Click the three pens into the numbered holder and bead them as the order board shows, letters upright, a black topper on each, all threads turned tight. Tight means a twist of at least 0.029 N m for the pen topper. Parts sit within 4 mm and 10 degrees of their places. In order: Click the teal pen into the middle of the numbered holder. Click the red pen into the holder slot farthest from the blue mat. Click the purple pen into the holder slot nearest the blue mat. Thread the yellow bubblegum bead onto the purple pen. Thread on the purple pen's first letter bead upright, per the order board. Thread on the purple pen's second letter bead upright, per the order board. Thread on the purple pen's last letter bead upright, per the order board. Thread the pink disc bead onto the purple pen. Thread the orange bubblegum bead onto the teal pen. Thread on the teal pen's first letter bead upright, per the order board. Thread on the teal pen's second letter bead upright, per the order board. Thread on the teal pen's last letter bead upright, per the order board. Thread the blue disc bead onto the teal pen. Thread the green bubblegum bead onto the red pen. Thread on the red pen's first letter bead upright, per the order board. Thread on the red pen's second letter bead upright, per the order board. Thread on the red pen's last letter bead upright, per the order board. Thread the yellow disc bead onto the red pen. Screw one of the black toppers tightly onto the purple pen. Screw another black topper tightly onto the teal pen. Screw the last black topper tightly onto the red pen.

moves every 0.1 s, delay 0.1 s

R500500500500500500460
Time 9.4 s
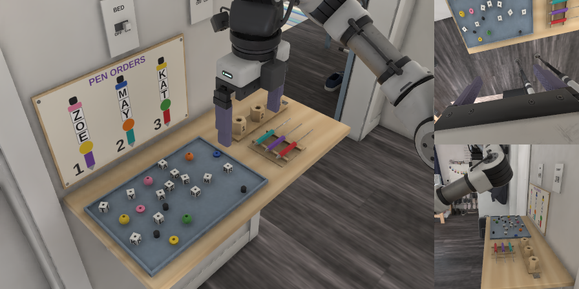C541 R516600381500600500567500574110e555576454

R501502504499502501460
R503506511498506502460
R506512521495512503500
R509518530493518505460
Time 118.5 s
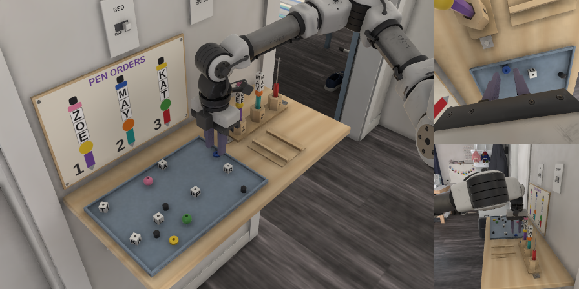C541 R501662437500600500573500431029e582588473

R500506500
hold
hold
R500500500500500500471
hold
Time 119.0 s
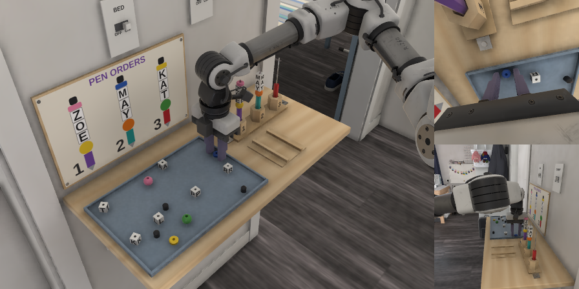C541 R501666437500600500572500431029e581590473

hold
hold
hold
hold
R500492500
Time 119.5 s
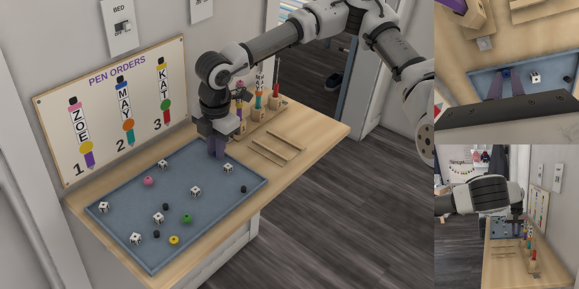C541 R501666437500600500572500431018e581590473

R500481500
R503469502500497500500
R507460505500492500500
R514457511500481500500
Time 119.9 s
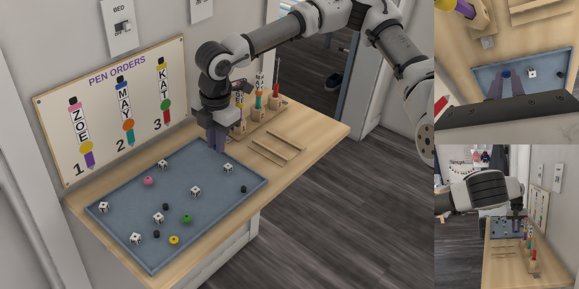C541 R501658437500600500574500432018e583586472

R523457517500470500500e529501506
R530459522500461500500e534513510
R534461526500455499500e537504506
R534465531500452499500e538500503
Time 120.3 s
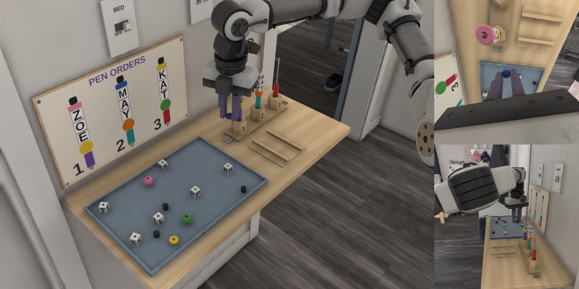C541 R511639444499600501595501468018e596585475

R531468535500451499500e534506503
R526476539500453499500e528505501
R521484540500457499500e523503500
R515491536501465500500e518495497
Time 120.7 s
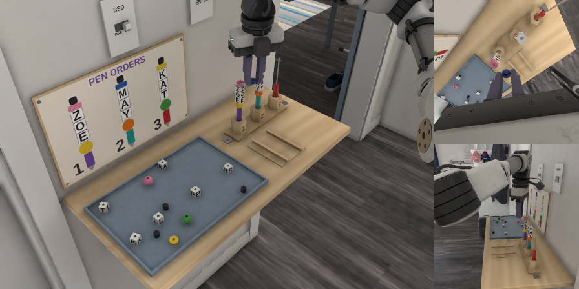C541 R524625459499600500592500539018e610587476

R509495530501473500500e513494497
R505498522501481500500e506499499
R503500515500488500500
R502500508500494500500
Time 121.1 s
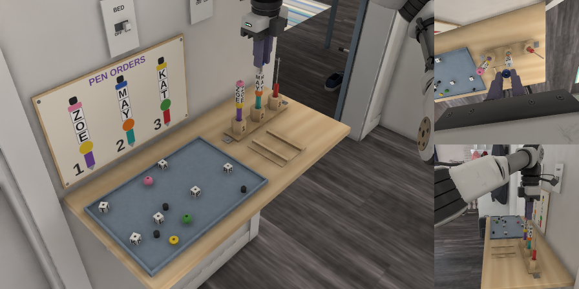C541 R529622472500600501568500574018e616586475

hold
hold
hold
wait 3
R500505499
